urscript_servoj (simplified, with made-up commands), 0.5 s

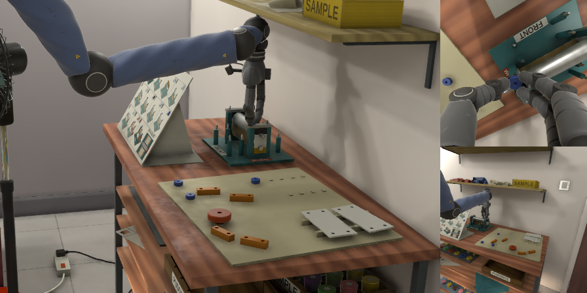R joints 31 8 35 75 -37 -105 -17, 824 -578 903, 4 2 -100, 95 31 5, 12, tips 0 -17 176, 15 17 177, -15 16 177. Torso joints 931. Base. Camera -1007 -1558 1464, 82 49 -30, 52 -85 4
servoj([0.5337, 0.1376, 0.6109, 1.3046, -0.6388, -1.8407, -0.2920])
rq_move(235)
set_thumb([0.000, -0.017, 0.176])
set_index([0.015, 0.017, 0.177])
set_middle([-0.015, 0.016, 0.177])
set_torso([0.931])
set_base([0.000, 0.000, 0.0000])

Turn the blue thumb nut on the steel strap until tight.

servoj([0.4648, 0.1922, 0.4008, 1.3565, -0.1543, -1.8019, 0.4136])
rq_move(254)
set_thumb([0.000, -0.007, 0.172])
set_index([0.015, 0.010, 0.175])
set_middle([-0.015, 0.010, 0.174])
set_base([0.000, 0.000, 0.0006])
